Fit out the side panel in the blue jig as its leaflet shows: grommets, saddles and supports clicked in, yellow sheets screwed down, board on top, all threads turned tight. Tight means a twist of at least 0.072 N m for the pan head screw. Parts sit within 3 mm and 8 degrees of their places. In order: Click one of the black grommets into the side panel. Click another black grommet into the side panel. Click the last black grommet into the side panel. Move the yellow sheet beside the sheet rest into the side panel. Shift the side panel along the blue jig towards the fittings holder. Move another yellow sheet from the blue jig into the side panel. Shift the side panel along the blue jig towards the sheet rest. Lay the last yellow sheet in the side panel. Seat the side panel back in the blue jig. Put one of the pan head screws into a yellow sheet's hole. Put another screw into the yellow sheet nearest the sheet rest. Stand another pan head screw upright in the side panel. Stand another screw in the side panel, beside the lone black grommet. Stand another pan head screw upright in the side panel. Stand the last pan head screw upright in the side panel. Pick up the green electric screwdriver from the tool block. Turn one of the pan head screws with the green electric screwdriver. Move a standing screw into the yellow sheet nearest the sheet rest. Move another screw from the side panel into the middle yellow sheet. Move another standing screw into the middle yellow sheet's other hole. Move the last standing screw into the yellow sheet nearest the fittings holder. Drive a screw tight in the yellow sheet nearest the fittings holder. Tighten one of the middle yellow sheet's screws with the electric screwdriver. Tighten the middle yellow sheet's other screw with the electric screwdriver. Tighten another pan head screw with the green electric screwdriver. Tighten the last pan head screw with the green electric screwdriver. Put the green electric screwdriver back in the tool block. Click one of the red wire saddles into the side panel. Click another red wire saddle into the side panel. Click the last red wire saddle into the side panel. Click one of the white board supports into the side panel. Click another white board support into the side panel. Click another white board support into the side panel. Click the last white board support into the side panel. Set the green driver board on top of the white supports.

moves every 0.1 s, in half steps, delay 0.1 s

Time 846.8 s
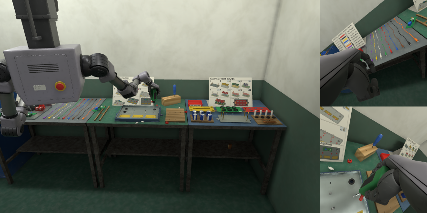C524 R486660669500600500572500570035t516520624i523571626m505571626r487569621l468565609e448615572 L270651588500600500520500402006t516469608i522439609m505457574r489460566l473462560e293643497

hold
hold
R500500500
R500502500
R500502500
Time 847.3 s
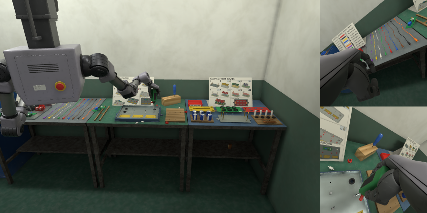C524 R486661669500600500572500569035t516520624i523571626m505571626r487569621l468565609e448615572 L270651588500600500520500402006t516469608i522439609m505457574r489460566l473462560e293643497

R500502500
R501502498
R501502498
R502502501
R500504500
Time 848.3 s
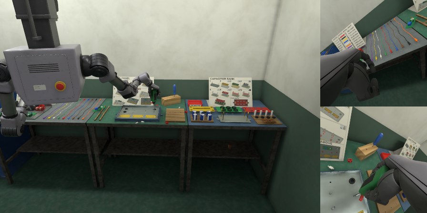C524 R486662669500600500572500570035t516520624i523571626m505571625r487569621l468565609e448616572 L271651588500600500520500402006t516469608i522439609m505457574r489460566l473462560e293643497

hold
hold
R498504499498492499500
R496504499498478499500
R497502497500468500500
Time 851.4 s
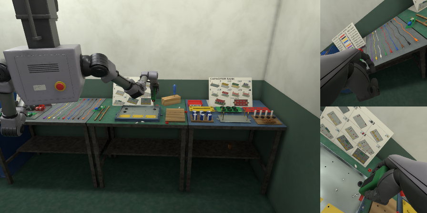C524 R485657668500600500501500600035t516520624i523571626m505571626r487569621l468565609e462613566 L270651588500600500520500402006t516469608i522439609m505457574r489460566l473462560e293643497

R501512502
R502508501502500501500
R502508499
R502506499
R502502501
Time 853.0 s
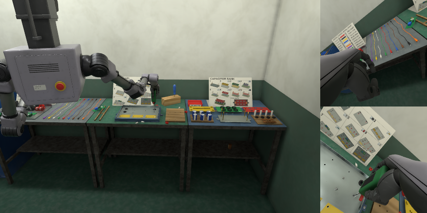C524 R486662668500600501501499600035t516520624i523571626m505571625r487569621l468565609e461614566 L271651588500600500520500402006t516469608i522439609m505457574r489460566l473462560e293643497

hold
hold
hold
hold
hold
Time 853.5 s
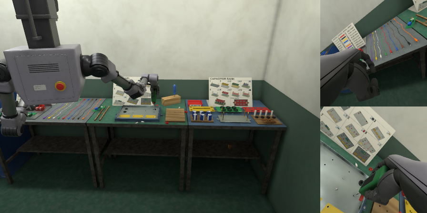C524 R485662668500600501501499600035t516520624i523571626m505571625r487569621l468565609e461614566 L271651588500600500520500402006t516469608i522439609m505457574r489460566l473462560e293643497

hold
hold
hold
hold
hold
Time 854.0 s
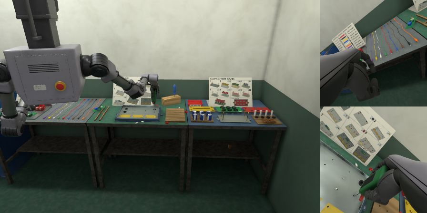C524 R485662668500600501501499600035t516520624i523571626m505571625r487569621l468565609e461614566 L271651588500600500520500402006t516469608i522439609m505457574r489460566l473462560e293643497

hold
hold
hold
hold
hold
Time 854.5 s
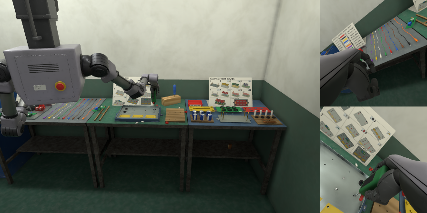C524 R485662668500600501501499600035t516520624i523571626m505571625r487569621l468565609e461614566 L271651588500600500520500402006t516469608i522439609m505457574r489460566l473462560e293643497

hold
hold
R499510496
hold
R499508496
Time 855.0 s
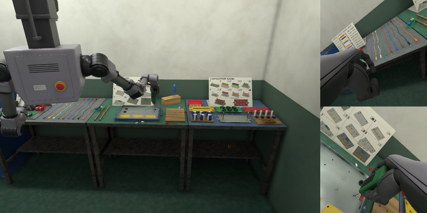C524 R485662668500600501501499600035t516520624i523571626m505571625r487569621l468565609e461614566 L271651588500600500520500402006t516469608i522439609m505457574r489460566l473462560e293643497

R497506495
hold
R499504496
R501502496
hold
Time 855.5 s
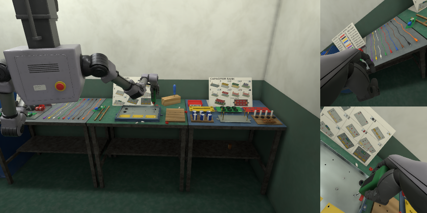C524 R485662667500600501501499600035t516520624i523571626m505571625r487569621l468565609e461614566 L271651588500600500520500402006t516469608i522439609m505457574r489460566l473462560e293643497

R501500498
hold
hold
hold
R499500502
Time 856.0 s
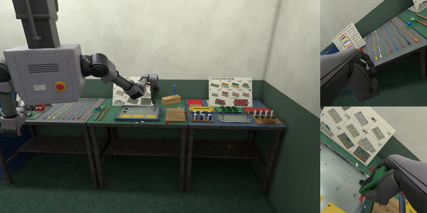C524 R485662667500600500501500600035t516520624i523571626m505571625r487569621l468565609e461614565 L271651588500600500520500402006t516469608i522439609m505457574r489460566l473462560e293643497

hold
R499498504
R501498504
R501496502
R499494502
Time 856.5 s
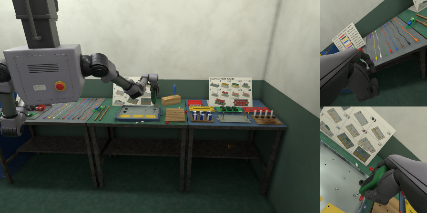C524 R485662667500600500501500600035t516520624i523571626m505571625r487569621l468565609e461613566 L270651588500600500520500402006t516469608i522439609m505457574r489460566l473462560e293643497

hold
R499494502
R501492502
R502494501
hold
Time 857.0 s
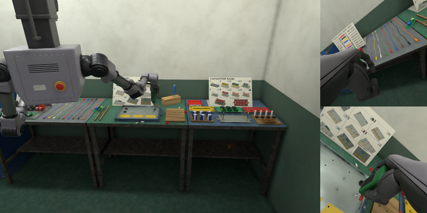C524 R485661668500600500501500600035t516520624i523571626m505571625r487569621l468565609e461613567 L270651588500600500520500402006t516469608i522439609m505457574r489460566l473462560e293643497

hold
hold
R499482502
R500466500
R499456498
R493452494
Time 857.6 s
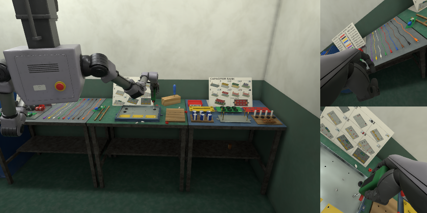C524 R485657667500600500501500600035t516520624i523571626m505571625r487569621l468565609e462613566 L270651588500600500520500402006t516469608i522439609m505457574r489460566l473462560e293643497

R485444488
R480440480
R471448468
R462458457
R455466451
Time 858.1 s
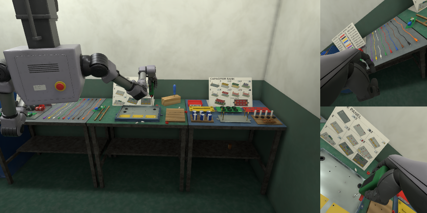C524 R480643663500600501501499600035t516520624i523571626m505571625r487569621l468565609e468614560 L271651588500600500520500402006t516469608i522439609m505457574r489460566l473462560e293643497

R456468453
R473480470
hold
hold
hold
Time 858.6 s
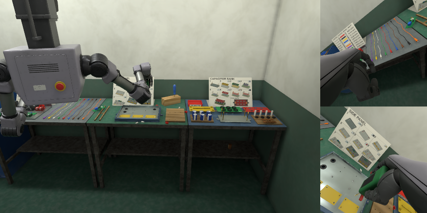C524 R472637653500600501501499600035t516520624i523571626m505571625r487569621l468565609e473616552 L270651588500600500520500402006t516469608i522439609m505457574r489460566l473462560e293643497

R500498500
B501497495
B503492487
B506486477
Rt504545480i498475491m500486495r500495499 B508481468
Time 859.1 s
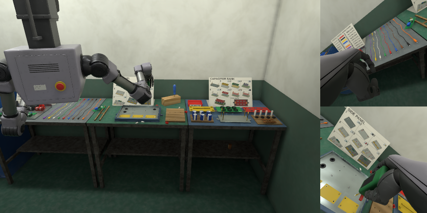C524 R474637652500600500502500600035t516520624i523571626m505571625r487569621l468565609e475616551 L272651589500600500519500402006t516469608i522439609m505457574r489460566l473462560e295643499

B509476460
B511471451
B513466443
B514463438
B514459432
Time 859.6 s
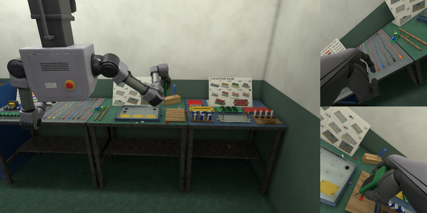C524 R509637642500600500517500598035t515521624i523571626m505571626r487569622l468565609e497616540 L300651610500600500504500400006t516469608i522439609m505457574r489460566l473462560e310643519

B515456427
R504496499 B516455425
B517453421
B517452420
B516452421
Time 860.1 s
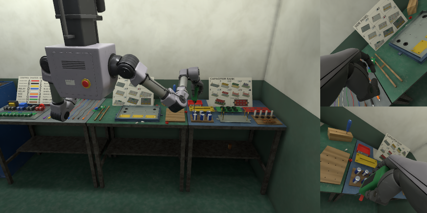C524 R573637605500600501546500589035t515521624i523571626m505571626r487569622l468565609e529616514 L364651638500600500473500404006t516469608i522439609m505457574r489460566l473462560e344643546

B516453423
B516454424
B515457428
B514459431
B514461435
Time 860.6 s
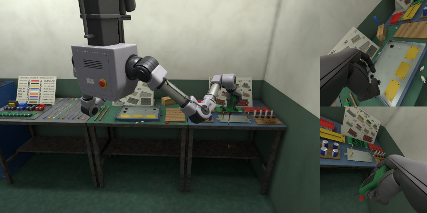C524 R622637553500600501570500571035t515521624i523571626m505571626r487569622l468565609e553616478 L432651645500600500446500416006t516469608i522439609m505457574r489460566l473462560e385643563

Rt506545481r500493498 B513466443
B512470449
B510474457
B508479466
B506486475
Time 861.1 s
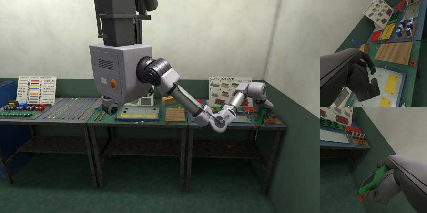C524 R646637507500600501584500555035t515521624i523571626m505571626r487569622l468565609e563616449 L480651637500600500430500429006t516469608i522439609m505457574r489460566l473462560e417643567

B504491483
hold
hold
hold
hold
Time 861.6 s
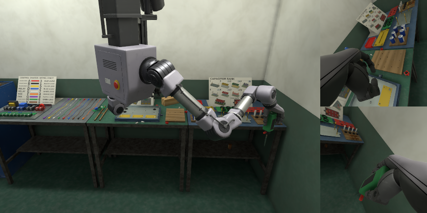C524 R651637494500600500586500550035t515521624i523571626m505571626r487569622l468565609e564616441 L492651634500600500426500433006t516469608i522439609m505457574r489460566l473462560e425643567

hold
hold
hold
L475518516500486500500t500501500i500498500
L448538532501470498500
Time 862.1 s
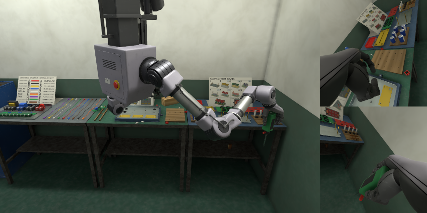C524 R650637495500600500586500550035t515521624i523571626m505571626r487569622l468565609e564616442 L491651634500600500426500433006t516469608i522439609m505457574r489460566l473462560e425643567

L437546537502466499500
L439546536502466501500
L441544536502464499500
L441544536502466499500
L437546537502466501500
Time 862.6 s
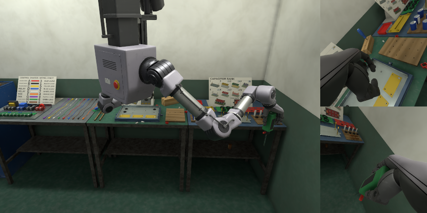C524 R651637495500600500586500550035t515521624i523571626m505571626r487569622l468565609e564616442 L476662643501600501450501413008t516470608i522437609m505457574r489460566l473462560e406640569

L438544538502466501500
L441544536502466499500
L441544536502466499500
L441544536502466501500
L441546536502466501500
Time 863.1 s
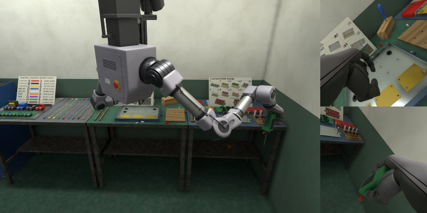C524 R651637495500600500586500550035t515521624i523571626m505571626r487569622l468565609e564616442 L458675654501600502481502402008t516470608i522437609m505457574r489460566l473462560e394635571

Rt507545480 L441544536502466499500
L441542536502466499500
L441544536502464501500
L448544532502468501500
L466548520500480500500
